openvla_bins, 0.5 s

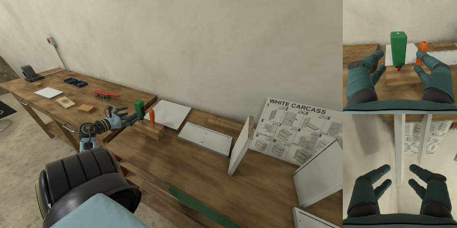R 504 393 200, 58 -51 64, -81 -36 46, 38, tips 19 -27 131, 19 27 131, -19 27 131, -19 -27 131. L -221 -1 702, 58 -36 73, 81 37 -46, 65, tips 19 41 131, 19 -41 131, -19 -40 131, -19 41 131. Base. Head 47 39. Camera 622, 0 -78 -62

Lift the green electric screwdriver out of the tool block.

128 128 128 128 128 128 87 128 128 128 128 128 128 128 128 128 128 128 128 146 115 154 128 126 126 150 128 128 128 128 128 128 128 128 128 128 128 128 128 128 128 128 128
